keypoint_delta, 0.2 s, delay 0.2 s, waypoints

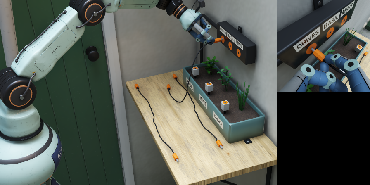R 229 702 1449, 70 58 -43, -70 41 -59, 17, tips 0 28 98, 8 6 147, -10 7 148. Camera 985, -5 54 84, 100 8 0

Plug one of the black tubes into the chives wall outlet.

R508500503492504493511494508t500500501i487498494m513498494
